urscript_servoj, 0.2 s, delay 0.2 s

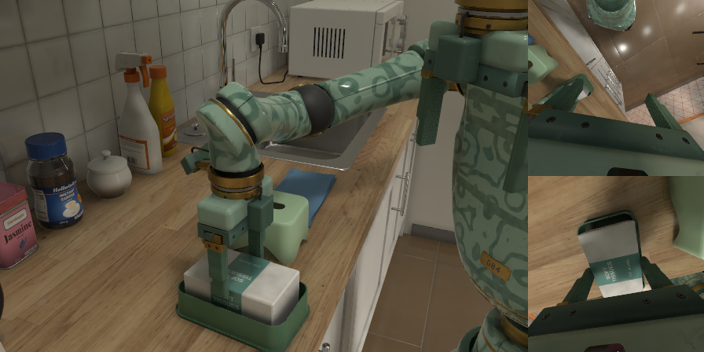R joints 82 8 -61 66 115 -134 -29, 573 -54 72, 0 2 -100, -77 -64 -1, 81. L joints 134 34 -94 108 -96 118 -145, 392 122 282, 0 0 -100, 0 100 0, 110. Torso joints 313. Camera 737 447 462, -33 -84 -43, -93 37 0
servoj([1.4393, 0.1315, -1.0733, 1.1520, 2.0007, -2.3424, -0.5011]) # right
rq_move(67) # right
servoj([2.3470, 0.5885, -1.6417, 1.8822, -1.6796, 2.0678, -2.5325]) # left
rq_move(0) # left
set_torso([0.313])

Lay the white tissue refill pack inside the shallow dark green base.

servoj([1.4171, 0.1292, -1.0695, 1.1500, 1.9637, -2.3207, -0.5238]) # right
rq_move(74) # right
